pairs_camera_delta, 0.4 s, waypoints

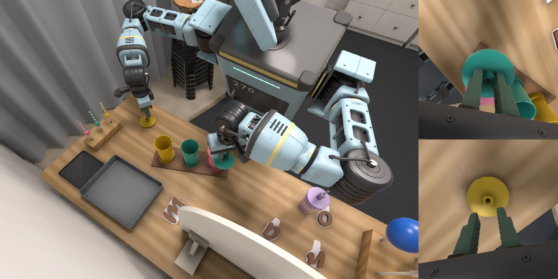R -281 -123 952, -4 54 84, -45 -76 47, 26. L 51 58 717, -3 54 84, -97 19 -16, 18. Base. Camera 814, 4 -54 -84

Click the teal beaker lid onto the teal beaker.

R: position x=+0 y=+0 z=+0 | L: position x=-97 y=-51 z=+25 rotation rx=-0.1 ry=-0.2 rz=+0.1 grip=-4
